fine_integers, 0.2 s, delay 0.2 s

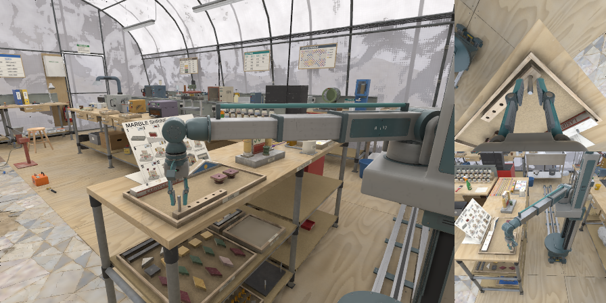R 574 651 934, 0 -1 -100, 70 72 0, 25. Base. Camera -16 1086 1294, 64 -72 -27, -75 -66 0
57413,65115,93359,11793,29088,-70,2481,0,0,0

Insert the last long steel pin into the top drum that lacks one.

57413,65115,93259,11822,29160,-9,0,0,-2,1
